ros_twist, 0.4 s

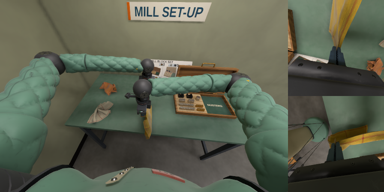R 463 30 1077, -1 0 -100, 100 -4 -1, 2. L 689 13 1062, 1 -1 -100, 1 100 -1, 3. Base. Head 3 47. Camera 145 5 1587, 67 4 -74, 5 -100 0

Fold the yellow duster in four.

right_twist: {linear: {x: 0.001, y: 0.031, z: 0.102}, angular: {x: 0.00, y: 0.00, z: 0.00}}
right_gripper: {position: 0.000}
left_twist: {linear: {x: 0.001, y: 0.043, z: 0.092}, angular: {x: 0.00, y: 0.00, z: -0.04}}
left_gripper: {position: 0.000}
cmd_vel: {linear: {x: 0.000, y: 0.000}, angular: {z: 0.000}}
head: {pan: 0.00, tilt: 0.00}
